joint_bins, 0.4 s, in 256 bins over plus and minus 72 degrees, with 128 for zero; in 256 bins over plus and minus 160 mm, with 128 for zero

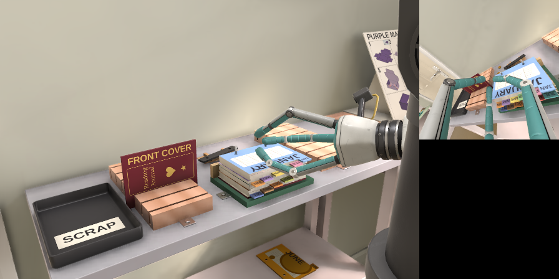R joints -38 23 -15 119 50 1 119, 404 -151 899, 90 38 -22, -6 -38 -92, 21, tips 0 -17 199, 14 9 200, -15 9 199. Torso joints 532. Base. Camera -93 255 1144, 81 -47 -35, -51 -86 -2

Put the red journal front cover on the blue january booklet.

139 144 122 131 125 113 126 31 128 128 128 128 128 128 128 128 128 128 128 128 128
